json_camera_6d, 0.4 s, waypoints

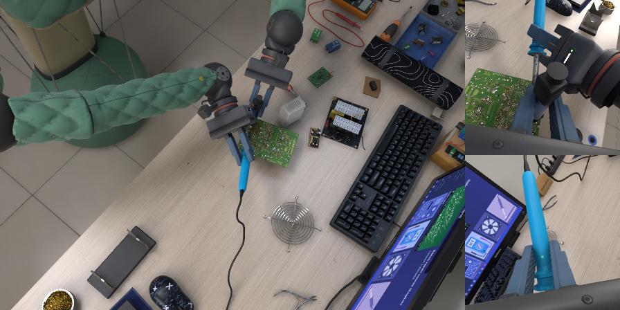R 31 9 996, 36 93 -6, -85 36 38, 19. L 59 -113 1034, -33 92 21, -94 -35 6, 18. Base. Camera 1036, 7 -39 -92
{"right": {"position": [0.031, 0.009, 0.996], "rotation": [-0.376, 0.084, -0.923, -0.853, 0.358, 0.380], "gripper": 0.019}, "left": {"position": [0.059, -0.113, 1.034], "rotation": [-0.127, 0.181, -0.975, -0.936, -0.348, 0.057], "gripper": 0.018}, "base": [0.000, 0.000, 0.000]}

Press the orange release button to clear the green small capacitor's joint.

{"right": {"position": [0.031, 0.009, 0.993], "rotation": [-0.377, 0.085, -0.922, -0.852, 0.359, 0.381], "gripper": 0.001}, "left": {"position": [0.057, -0.112, 1.032], "rotation": [-0.139, 0.192, -0.971, -0.937, -0.344, 0.066], "gripper": 0.000}, "base": [0.000, 0.000, 0.000]}
